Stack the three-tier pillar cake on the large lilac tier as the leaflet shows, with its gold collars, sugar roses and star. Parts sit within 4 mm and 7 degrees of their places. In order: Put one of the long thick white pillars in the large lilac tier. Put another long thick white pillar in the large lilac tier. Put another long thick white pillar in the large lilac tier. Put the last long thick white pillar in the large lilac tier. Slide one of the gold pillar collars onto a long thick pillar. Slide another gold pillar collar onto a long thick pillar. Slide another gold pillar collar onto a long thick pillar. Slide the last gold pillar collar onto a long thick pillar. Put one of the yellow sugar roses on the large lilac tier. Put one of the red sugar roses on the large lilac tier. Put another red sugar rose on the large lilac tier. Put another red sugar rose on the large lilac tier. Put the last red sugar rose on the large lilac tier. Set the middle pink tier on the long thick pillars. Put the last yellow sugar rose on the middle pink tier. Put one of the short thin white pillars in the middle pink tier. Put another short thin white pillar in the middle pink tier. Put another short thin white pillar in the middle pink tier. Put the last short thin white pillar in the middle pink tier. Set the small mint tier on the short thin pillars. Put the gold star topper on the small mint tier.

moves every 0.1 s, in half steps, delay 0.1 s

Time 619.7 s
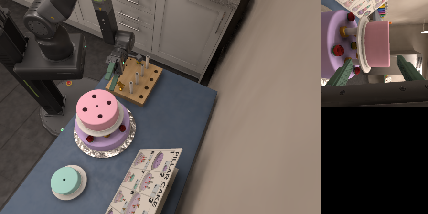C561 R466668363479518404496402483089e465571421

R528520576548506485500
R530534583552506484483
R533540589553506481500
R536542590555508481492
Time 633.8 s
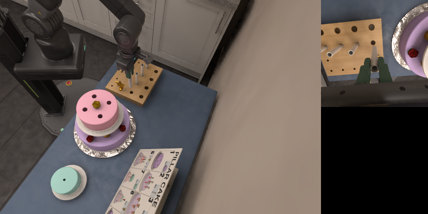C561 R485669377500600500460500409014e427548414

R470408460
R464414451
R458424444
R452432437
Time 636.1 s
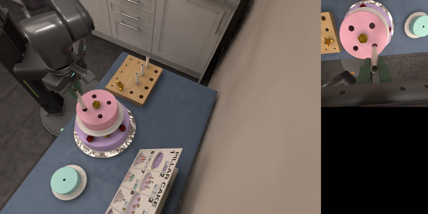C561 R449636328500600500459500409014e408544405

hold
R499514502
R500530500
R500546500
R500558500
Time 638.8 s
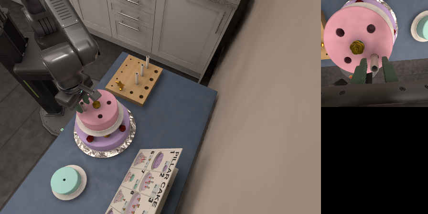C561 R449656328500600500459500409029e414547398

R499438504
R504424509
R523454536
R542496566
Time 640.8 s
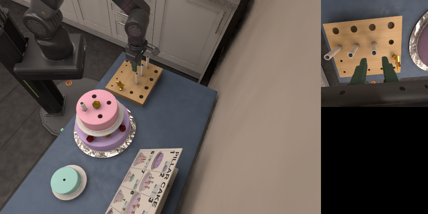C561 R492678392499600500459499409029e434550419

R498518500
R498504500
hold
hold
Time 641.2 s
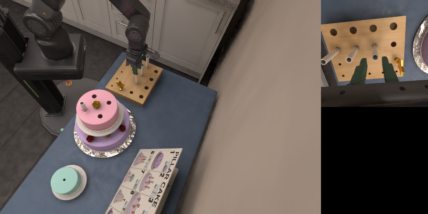C561 R492682393500600500459500409029e439552418

hold
hold
R498498499
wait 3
R498510500
R498524500
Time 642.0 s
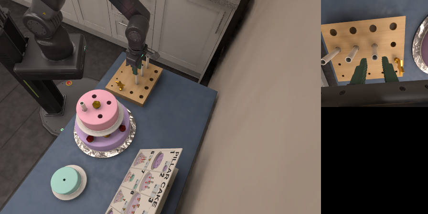C561 R492682392500600500459500409029e439552418

R498538500
R498546500
R498540500
R498526500
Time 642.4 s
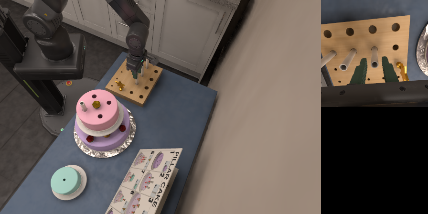C561 R492691392499600500459500409029e445556417

hold
R498502500
hold
R498500500500500500479
hold
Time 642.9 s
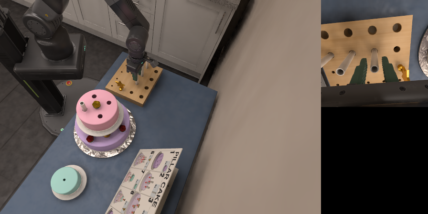C561 R492694392500600500459500409029e447557417

R498498500
hold
hold
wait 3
R498482500
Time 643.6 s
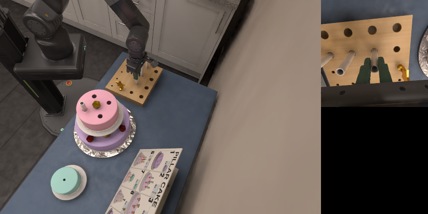C561 R492694392500600500459500409014e447557417

R498460500
R498428500
R495404497
R493394489
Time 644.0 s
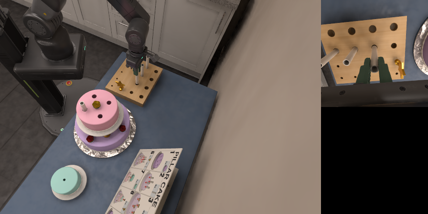C561 R492682392500600500459500409014e441553418

R491394478
R484396465
R479402454
R474412440
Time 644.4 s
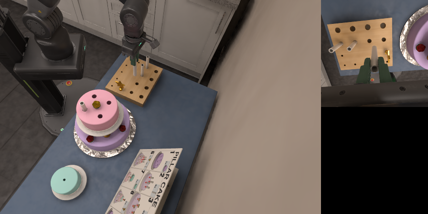C561 R489659386500600500459500409014e424546419

R471424429
R466436418
R462446410
R462456406
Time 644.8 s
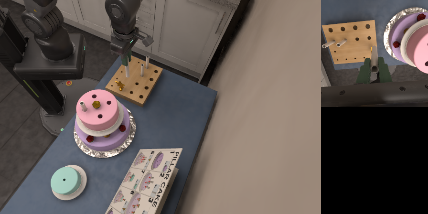C561 R482643369500600501459501409014e414544417

R461462404
R459466403
R459466403
R459466403
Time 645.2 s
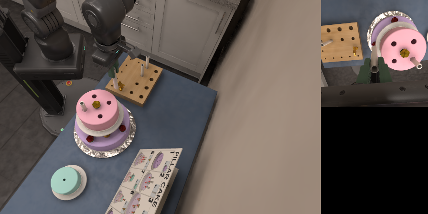C561 R473635348500600501459501409014e413544411

R461470402
R462488408
R467508419
R478524450
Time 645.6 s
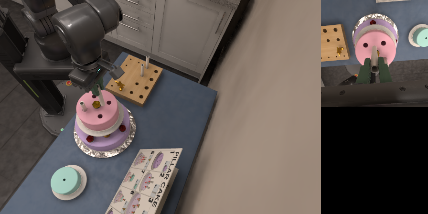C561 R465631327500600501459501409014e415546402

R492530481
R498520500
hold
R499500502
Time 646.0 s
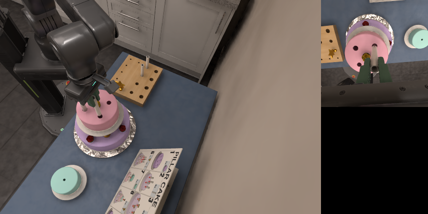C561 R463636322500600500459500409014e417548397

hold
R500502500
R500514500
R500528500
R499544502
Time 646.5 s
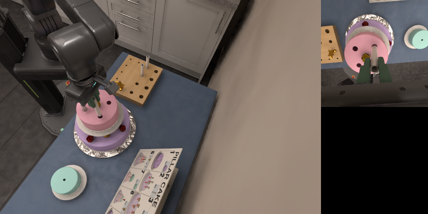C561 R463637322500600500459500409014e418548397

R499556502
R499562502
R500560502
R500544502
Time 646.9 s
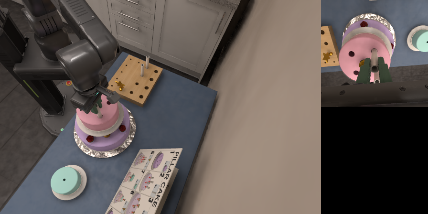C561 R463649322499600500459500409014e421550394

R499528502
R499512502
hold
hold
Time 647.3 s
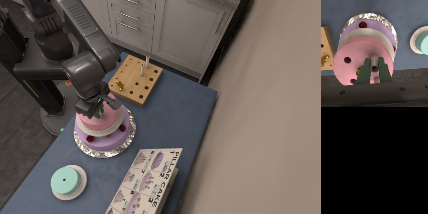C561 R463656322500600500459500409014e423552392

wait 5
R499500502500500500515
hold
hold
hold
hold
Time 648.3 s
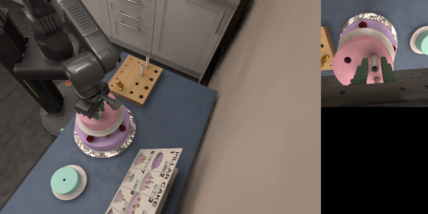C561 R463656322500600500459500409029e423552392

hold
hold
hold
R499482502
R500464502
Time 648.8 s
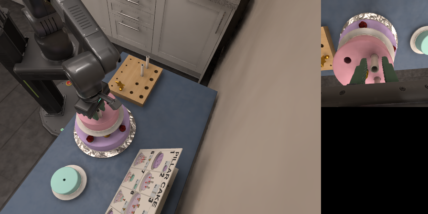C561 R463656322499600500459500409029e423552391

R501438504
R503422512
R514450542
R528494576
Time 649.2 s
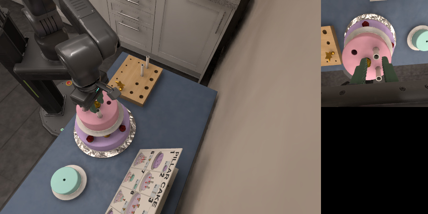C561 R464643324500600500459500409029e419549396

R536520592
R538528594
R536532592
R536532592
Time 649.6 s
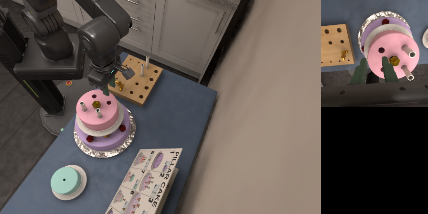C561 R472647343499600500459500409029e418547405

R537530594
R537532594
R534532593
R534532593
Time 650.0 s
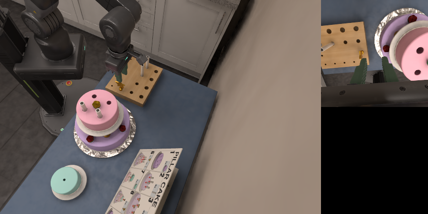C561 R480655364499600500459499409029e419546412

R536532592
R536532592
R536532592
R536530592
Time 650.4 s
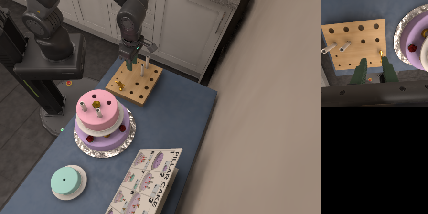C561 R488662384499600500459499409029e423546417

R536532592
R535538586
R525556564
R515570540
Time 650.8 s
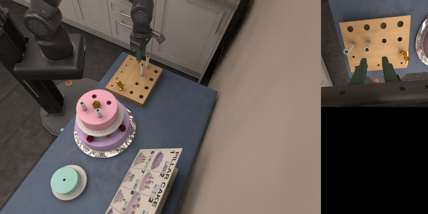C561 R496670403499600500459499409029e430548423

R506562517
R501542504
R498518500
R498504500
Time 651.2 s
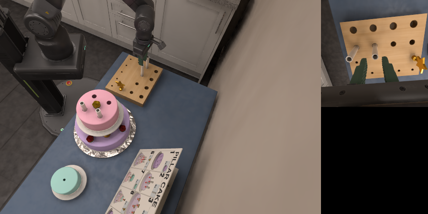C561 R498682406499600500459500409029e440553425

hold
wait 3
R498498499
hold
hold
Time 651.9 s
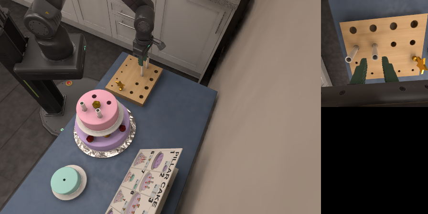C561 R498682406500600500459500409029e441553425

hold
R498510499
R498524499
R498538499
R498546500
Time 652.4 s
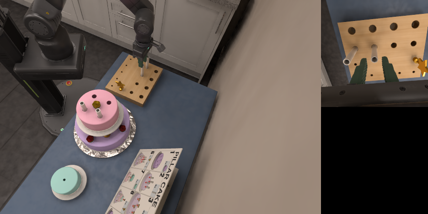C561 R498686406500600500459500409029e443554424

R498538500
R498526500
R498512500500500498500
hold
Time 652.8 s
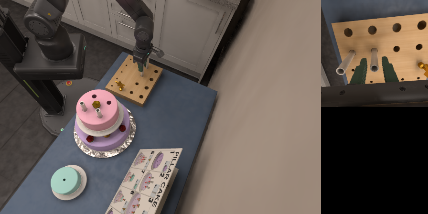C561 R498694406499600500459500409029e449558424

hold
R498498500500500500479
hold
hold
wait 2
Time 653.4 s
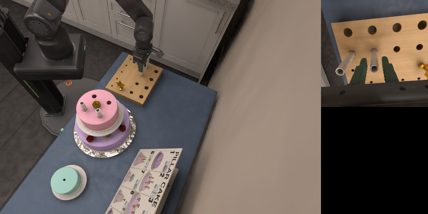C561 R498694406500600500459500409029e449558424

hold
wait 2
R498484500
R498464500
R498436499
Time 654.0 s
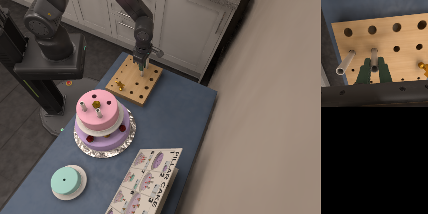C561 R498692406500600500459500409014e448557424

R495414495
R486404483
R479406470
R469416454
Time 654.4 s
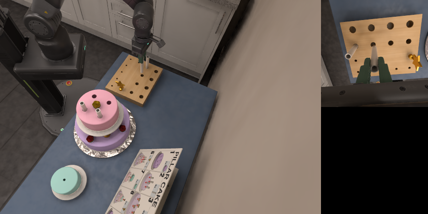C561 R496675404500600500459500409014e435550424

R457428440
R451440431
R448448426
R447454422
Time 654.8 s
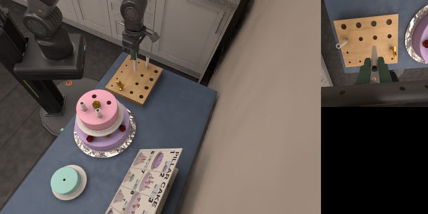C561 R488659392500600500459501409014e420545421

R447454422
R447454422
R447454422
R447454422
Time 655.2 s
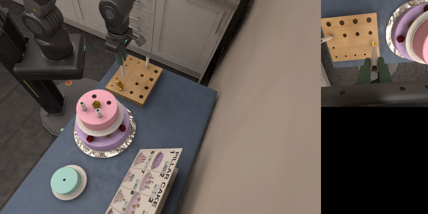C561 R476649375500600501459501409014e410543419

R447454422
R447454422
R449454422
R449462424
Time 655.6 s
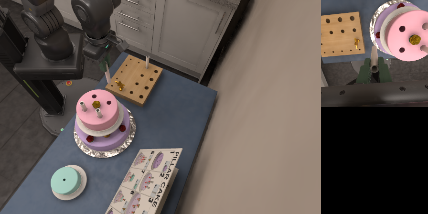C561 R465638358500600501459501409014e405542417

R453474431
R469498454
R485518481
R497516497
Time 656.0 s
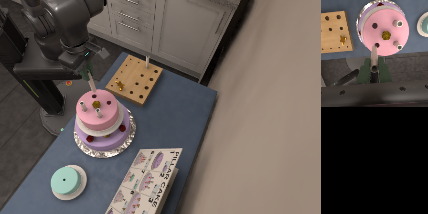C561 R455633343500600501459501409014e404542414

R500506500
hold
hold
hold
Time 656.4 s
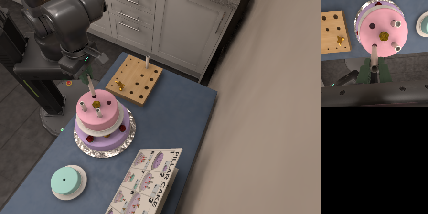C561 R455636342500600500459500409014e405543413

hold
R501500504
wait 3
R498512500
R496530501
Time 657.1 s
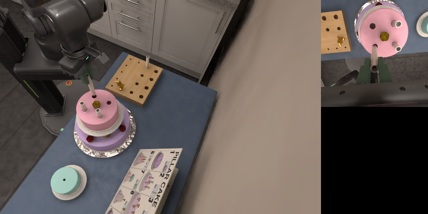C561 R455636343500600500459500409014e405543413

R498546500
R500558500
R500562502
R499558502
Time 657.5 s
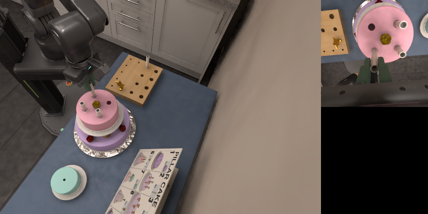C561 R455647342500600500459500409014e408544410

R499544502
R499530502
R499514502
hold
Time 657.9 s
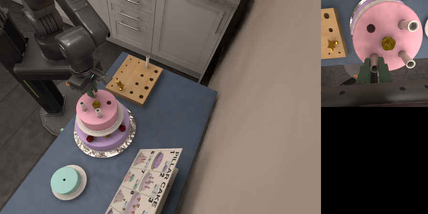C561 R455656342500600500459500409014e412545406

hold
R499500502500500500515
hold
hold
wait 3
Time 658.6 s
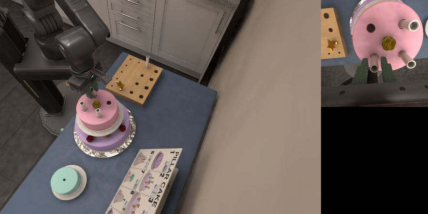C561 R455656342500600500459500409029e412545406

R500498502
hold
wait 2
R499484502
R500466502
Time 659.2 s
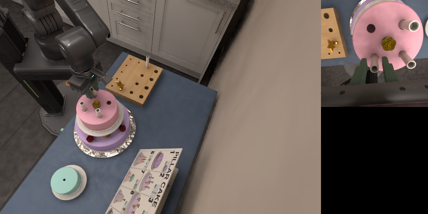C561 R455656342500600500459500409029e412545406

R500438502
R504424509
R521452538
R541494568
